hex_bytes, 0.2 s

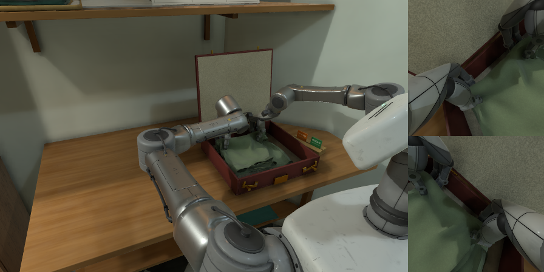R 248 613 998, 3 99 -13, -54 13 83, 3, tips 18 45 132, 21 64 136, 6 64 135, -12 59 131. L 99 613 935, 7 99 -13, 21 -14 -97, 4, tips 17 -42 134, 23 -63 136, 7 -62 135, -11 -60 131. Base. Camera 659, 1 52 86, 100 -1 0

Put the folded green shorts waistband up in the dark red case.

8137CF8047CD7EC801E927CC66F89B81990C86780389A8377FF87981B808835802837806806EEB7CC99D89B81E6E885A809763835800795810800800800
